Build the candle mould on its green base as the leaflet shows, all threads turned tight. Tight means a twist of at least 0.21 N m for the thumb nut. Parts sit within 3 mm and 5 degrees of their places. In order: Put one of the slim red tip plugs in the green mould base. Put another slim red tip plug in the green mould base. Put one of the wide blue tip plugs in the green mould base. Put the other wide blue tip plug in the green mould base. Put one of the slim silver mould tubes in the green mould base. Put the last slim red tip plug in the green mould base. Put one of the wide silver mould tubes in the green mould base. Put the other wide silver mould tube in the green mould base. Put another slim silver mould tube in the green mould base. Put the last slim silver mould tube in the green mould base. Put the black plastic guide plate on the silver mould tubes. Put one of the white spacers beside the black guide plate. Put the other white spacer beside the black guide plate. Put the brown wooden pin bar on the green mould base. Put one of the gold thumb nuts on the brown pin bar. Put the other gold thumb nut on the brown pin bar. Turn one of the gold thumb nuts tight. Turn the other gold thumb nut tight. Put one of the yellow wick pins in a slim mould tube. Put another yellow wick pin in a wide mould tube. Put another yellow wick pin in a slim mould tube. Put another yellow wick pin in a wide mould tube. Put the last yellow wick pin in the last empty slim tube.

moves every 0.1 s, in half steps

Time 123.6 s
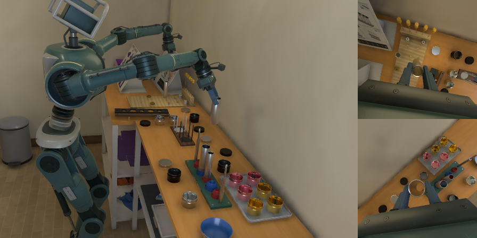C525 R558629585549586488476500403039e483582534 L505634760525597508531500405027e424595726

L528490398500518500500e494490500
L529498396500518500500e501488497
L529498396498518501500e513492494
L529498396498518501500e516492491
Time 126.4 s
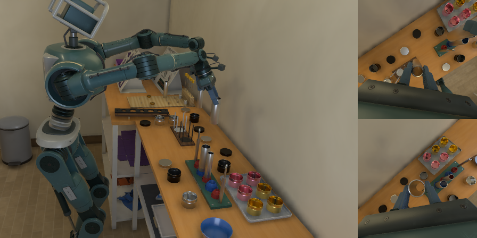C525 R558629585549586488477500403039e483582534 L544629625523597488452500412027e469585672

B501497492
B503493483
B504492482
B503495489
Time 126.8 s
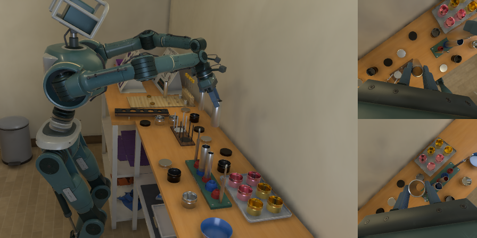C525 R559629576548586486473500404039e481582528 L546629616522597487449500414027e473585667

B503496490
B503495484
B503494482
B502496489
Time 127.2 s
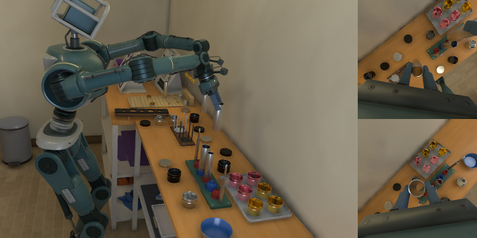C525 R559629567548586484469500405039e480582522 L549629608522597486445500416027e478585662

L500500500 B503496490
B504494484
B504493483
B503496489
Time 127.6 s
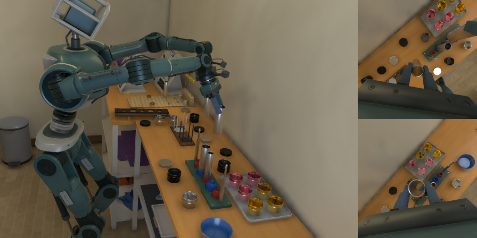C525 R560629558547586482465500406039e478582516 L551630599521597485442500418027e482585656

L497500499500502500500 B503496489
B504494484
B504494483
B503496489
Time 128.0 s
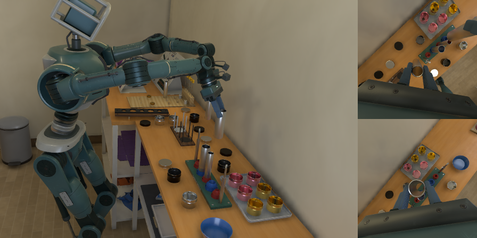C525 R560629548546586480461500408039e477582511 L552630590520597484438500422027e486585650

B503496489
B504494484
B504494483
B503496490
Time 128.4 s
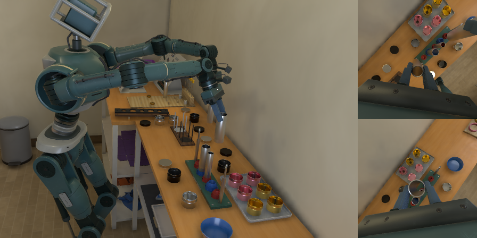C525 R559629539545586478457500410039e475582505 L554630581519597483435500424027e490585644

B503496489
B505495483
B505495483
hold
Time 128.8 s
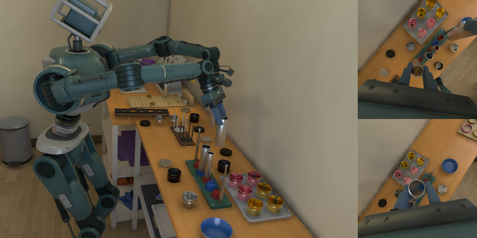C525 R559629530544586476453500412039e473582500 L555630573519597482431500427027e494585638

hold
hold
hold
hold
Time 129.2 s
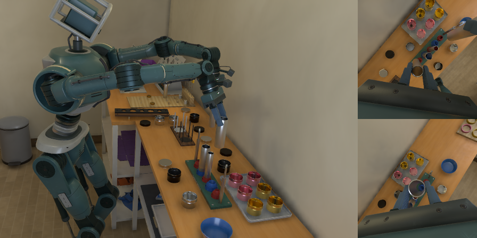C525 R558629530544586476453500412039e473582499 L555630573519597482431500427027e494585638

hold
hold
R499528503
R499562503
